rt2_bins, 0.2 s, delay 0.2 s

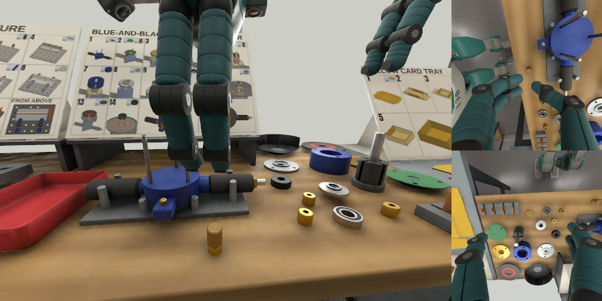R 358 -266 195, -1 0 -100, 1 100 0, 126, tips 0 -75 146, 12 74 147, -12 74 147. L 327 -11 110, -4 1 -100, 98 -21 -4, 13, tips 0 16 143, 12 -14 145, -12 -14 145. Base. Head -6 16. Camera 190 -10 149, 96 -10 -27, -11 -99 0

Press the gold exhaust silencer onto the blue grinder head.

0 128 128 128 128 128 128 0 128 128 128 128 128 128 128 128 128 128 127 118 128 128 128 205 128 128 128 128 128 128 128 128 128 128 128 128 128 128
